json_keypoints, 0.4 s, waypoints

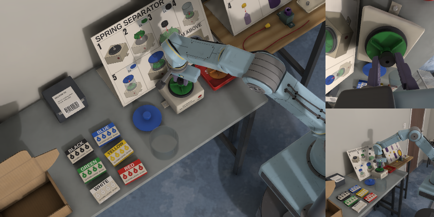R 567 288 885, 0 1 -100, -87 -50 -1, 26. Camera -221 815 2521, 39 -23 -89, -57 -82 -4
{"arm": {"points": [567.2, 285.9, 1005.2, 587.3, 299.2, 885.3, 547.0, 276.1, 885.0]}}

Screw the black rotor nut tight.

{"arm": {"points": [570.7, 271.3, 1004.0, 587.3, 264.8, 883.9, 553.7, 280.0, 884.1]}}
